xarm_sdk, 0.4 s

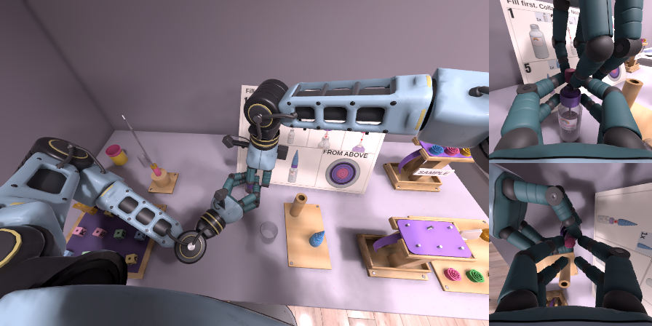R 408 67 137, -1 0 -100, 100 6 -1, 16, tips 19 -15 129, 19 18 130, -19 13 130, -19 -12 130. L 404 87 112, 92 -38 -1, -38 -92 0, 7, tips 19 11 130, 19 -12 130, -19 -21 130, -19 20 130. Base. Head 17 52. Camera 125 23 558, 59 18 -79, 29 -96 0
right.set_servo_cartesian([408.1, 66.8, 136.5, -179.6, 0.1, 93.6])
right.set_gripper_position(125)
right.move_thumb(19.0, -14.9, 129.1)
right.move_index(18.6, 17.7, 129.8)
right.move_middle(-18.6, 13.3, 130.3)
right.move_ring(-18.6, -11.5, 130.4)
left.set_servo_cartesian([404.5, 87.2, 111.5, -178.9, -89.3, -23.5])
left.set_gripper_position(53)
left.move_thumb(19.1, 11.4, 129.9)
left.move_index(18.6, -11.8, 130.2)
left.move_middle(-18.6, -20.6, 130.1)
left.move_ring(-18.6, 20.1, 130.3)
base.move(0.0, 0.0, 0.0)
head.move(16.9, 51.9)

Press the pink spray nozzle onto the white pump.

right.set_servo_cartesian([410.2, 66.9, 160.2, -180.1, 0.0, 93.6])
right.set_gripper_position(153)
right.move_thumb(18.2, -19.6, 131.1)
right.move_index(18.6, 15.2, 131.1)
right.move_middle(-18.6, 9.0, 130.8)
right.move_ring(-18.6, -7.3, 131.2)
left.set_servo_cartesian([404.5, 87.6, 111.3, -183.1, -89.3, -19.4])
left.set_gripper_position(0)
left.move_thumb(18.7, -5.7, 121.5)
left.move_index(18.6, 15.7, 114.2)
left.move_middle(-18.6, 8.0, 116.1)
left.move_ring(-18.6, -9.7, 116.2)
base.move(-0.1, -0.1, 0.0)
